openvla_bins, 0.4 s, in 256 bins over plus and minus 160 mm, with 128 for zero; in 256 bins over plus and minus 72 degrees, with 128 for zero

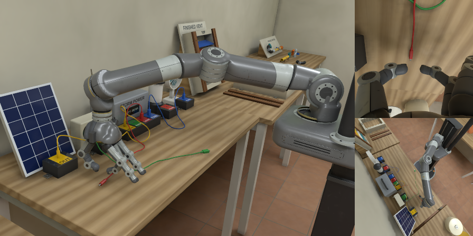R -239 171 1106, -5 95 29, 95 14 -28, 27, tips 0 -26 158, 30 124 158, 0 24 160, -30 125 157. Base. Camera 646, 9 -92 -37

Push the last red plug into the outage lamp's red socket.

128 130 128 128 128 128 46 128 128 128 128 128 128 128 128 128 128 128 128 128 128 128
